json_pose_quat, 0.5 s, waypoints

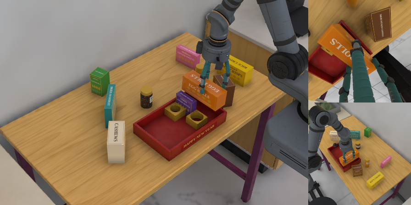R 488 21 151, 1 1 -100, 1 -100 -1, 81. Base. Camera -321 1092 1216, 54 -52 -66, -68 -73 2
{"arm": {"position": [0.488, 0.021, 0.151], "rotation": [0.005, -1.000, -0.005, -0.005], "gripper": 0.081}, "base": [0.000, 0.000, 0.000]}

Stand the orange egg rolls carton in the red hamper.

{"arm": {"position": [0.487, 0.024, 0.119], "rotation": [0.005, -1.000, -0.006, -0.002], "gripper": 0.079}}
